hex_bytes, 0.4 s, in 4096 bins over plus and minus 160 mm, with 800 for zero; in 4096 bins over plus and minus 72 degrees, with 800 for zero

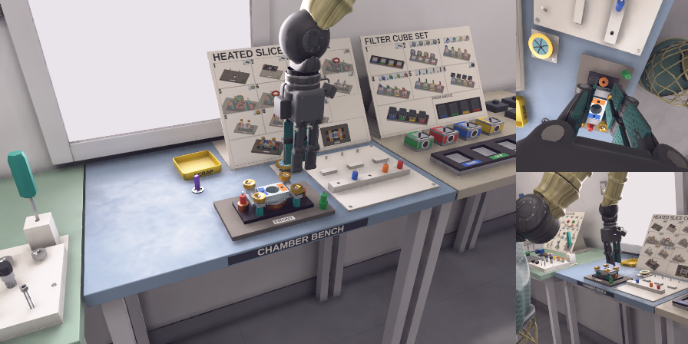R 75 337 668, -1 100 0, 35 0 -94, 26. Base. Camera 440, -1 48 88, 100 2 0

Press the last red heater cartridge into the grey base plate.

C897D38318037FE816C53800800800
